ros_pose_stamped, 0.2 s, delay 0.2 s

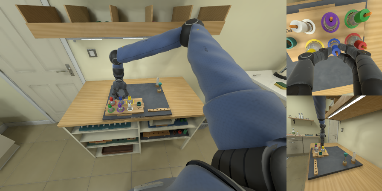R 787 -62 101, 2 8 -100, 46 88 8, 13, tips 0 -16 175, 15 20 177, -15 19 177. Base. Head -20 41. Camera 137 -34 672, 70 -26 -66, -34 -94 0
pose: {position: {x: 0.7868, y: -0.0624, z: 0.1010}, orientation: {x: 0.238, y: 0.970, z: 0.042, w: 0.002}}
gripper: {position: 0.0129}
thumb: {thumb_x: 0.0000, thumb_y: -0.0159, thumb_z: 0.1746}
index: {index_x: 0.0152, index_y: 0.0196, index_z: 0.1771}
middle: {middle_x: -0.0152, middle_y: 0.0194, middle_z: 0.1767}
base: {forward: 0.0000, left: 0.0000, turn_left: 0.000}
head: {pan: -0.352, tilt: 0.718}

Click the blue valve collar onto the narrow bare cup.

pose: {position: {x: 0.7870, y: -0.0630, z: 0.0877}, orientation: {x: 0.234, y: 0.972, z: 0.039, w: 0.001}}
gripper: {position: 0.0181}
thumb: {thumb_x: 0.0000, thumb_y: -0.0189, thumb_z: 0.1745}
index: {index_x: 0.0152, index_y: 0.0229, index_z: 0.1772}
middle: {middle_x: -0.0152, middle_y: 0.0227, middle_z: 0.1767}
